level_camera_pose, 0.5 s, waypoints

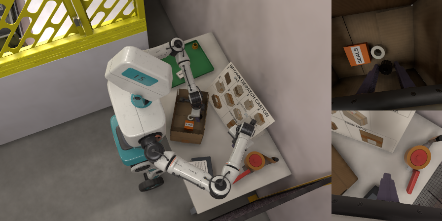R 359 1497 415, 0 100 0, 64 0 -77, 0. L 188 1636 642, 17 98 -3, 18 0 98, 48. Base. Camera 1664, -1 92 38, 100 1 0
R590874354500600500564500423000 L547909410517598497518500598048 B500500500

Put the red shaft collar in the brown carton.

L546862412517598498515500599048
